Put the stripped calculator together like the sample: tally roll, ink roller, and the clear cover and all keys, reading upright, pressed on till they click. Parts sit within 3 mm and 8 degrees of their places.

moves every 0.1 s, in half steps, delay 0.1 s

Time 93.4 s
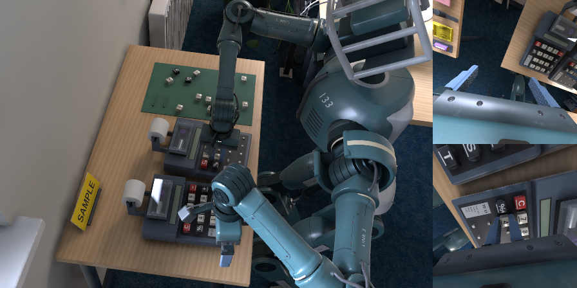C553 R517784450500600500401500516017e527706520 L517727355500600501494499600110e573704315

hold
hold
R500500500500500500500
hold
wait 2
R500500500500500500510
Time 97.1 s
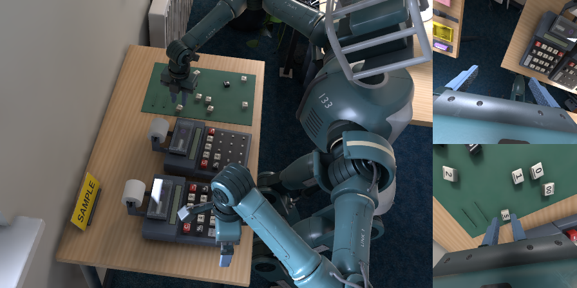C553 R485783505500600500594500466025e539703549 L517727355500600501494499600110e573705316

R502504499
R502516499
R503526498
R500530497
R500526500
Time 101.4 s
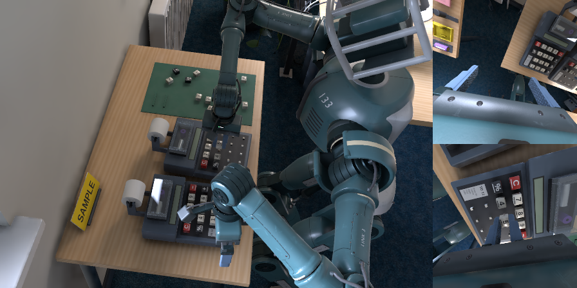C553 R518778458500600500401500516017e529703529 L517727355500600501494499600110e573704315

R501524502
R500518500
R500516500
R500516500
R500518500
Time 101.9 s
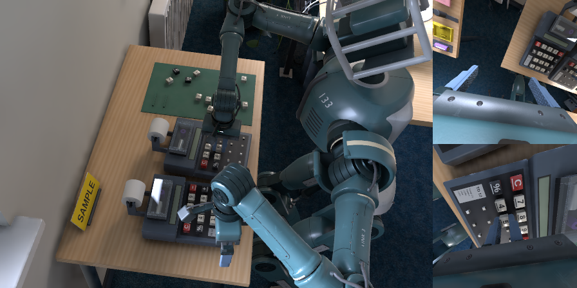C553 R519783458500600500401500517017e529706529 L517727355500600501494499600110e573704315

R500520500
hold
hold
R501508502e499496496
R501498502
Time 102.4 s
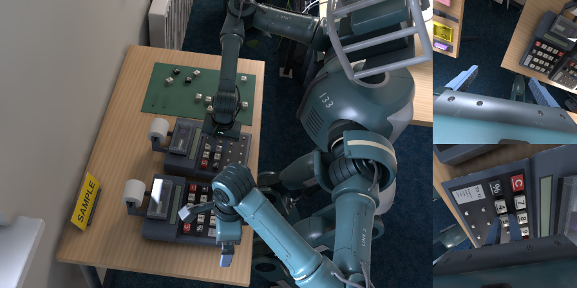C553 R519784458499600500401500517017e529707529 L517727355500600501494499600110e573704315

R501496502
hold
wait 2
R500500500500500500500
hold
hold
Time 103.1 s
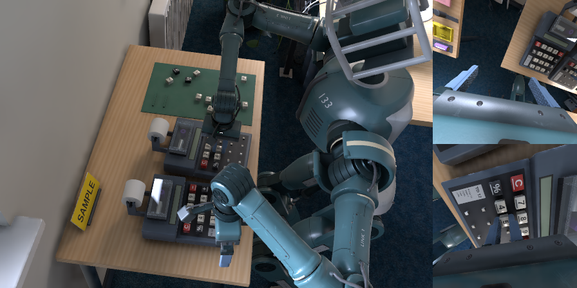C553 R519784458500600499401500517017e529706529 L517727355500600501494499600110e573704315

hold
R500500500500500500510
R500500500500500500508
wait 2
R500498500
R501478504502500499500
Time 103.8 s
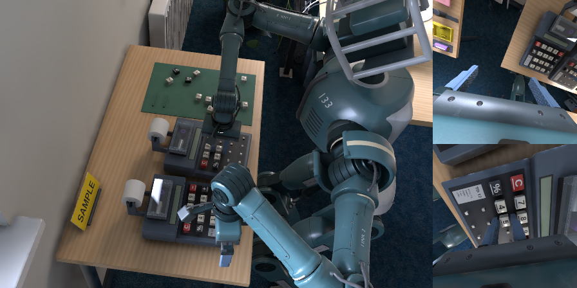C553 R519784458500600499401500517025e529706529 L517727355500600501494499600110e573704316

R498454511
R496448548
R497456592
R500470623
R505486634500498500500
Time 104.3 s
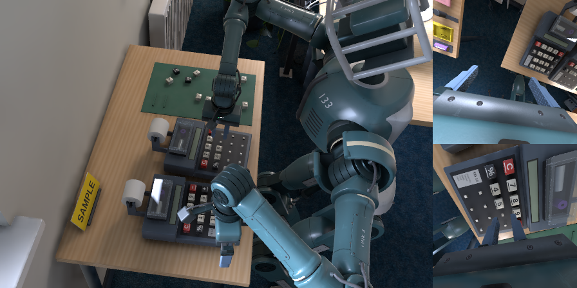C553 R518774468500600500401500517025e534700539 L517727355500600501494499600110e573704315

R514498635e586498608
R521504634502498499500e596500598
R528508634502498499500e607508589
R537510632502498499500e616518581
R545512629502498499500
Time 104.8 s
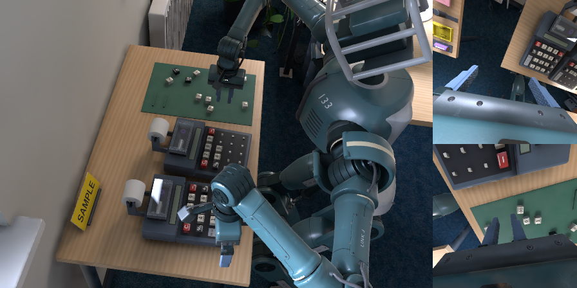C553 R522773504500600499401500515025e558700568 L517727355500600501494499600110e573705316

R552516626502498499500
R557524619502498499500
R559528611
R550532583502498499500
R534534552
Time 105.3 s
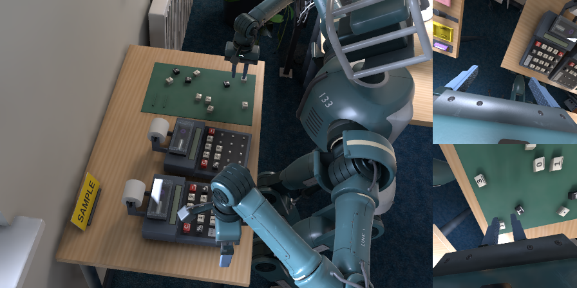C553 R536778537500600499401500513025e595708582 L517727355500600501494499600110e573704315

R514524525
R504510509
hold
hold
R498512497
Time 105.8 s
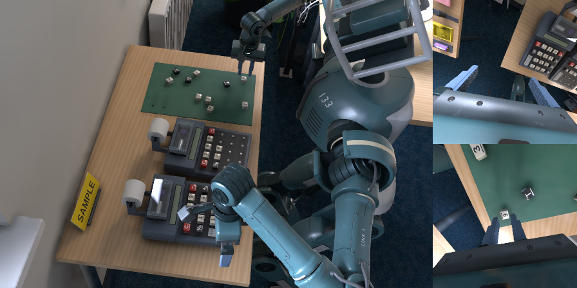C553 R541783544500600500401500513025e603710582 L517727355500600501494499600110e573704315

R499526496
R500532497
R500528500
R500522500
R500514500500500500484
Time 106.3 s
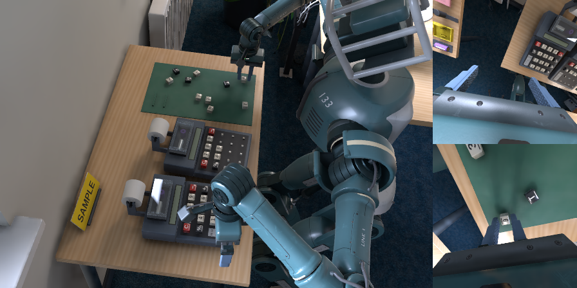C553 R541789544500600500401500513025e600711582 L517727355500600501494499600110e573704315

R500506500
hold
hold
hold
R500498500
R497492500
